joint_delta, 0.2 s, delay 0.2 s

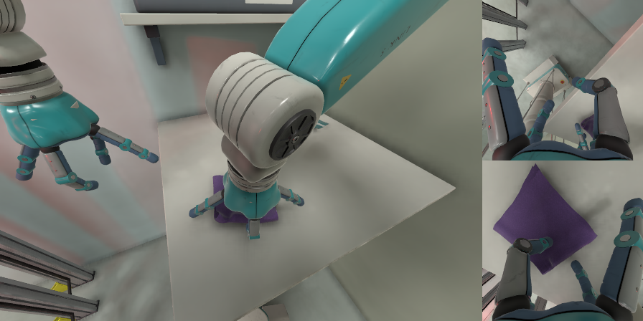R joints 86 19 -108 111 -119 64 119, 317 -38 30, 18 -1 -98, -98 -1 -18, 44, tips 0 -29 123, 96 0 109, 0 29 123, -96 0 108. L joints 79 58 -94 119 -101 67 86, 376 215 101, 1 0 -100, 99 13 1, 43, tips 0 28 123, 96 0 109, 0 -28 123, -91 0 113. Torso joints 497. Base. Head -6 42. Camera 159 -9 297, 74 -8 -67, -10 -99 0

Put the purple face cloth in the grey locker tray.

R481490490481483494499501t500500500i500500500m500500500r500500500 L500500500500500500500499t500500500i500500500m500500500r495500496 B500500500
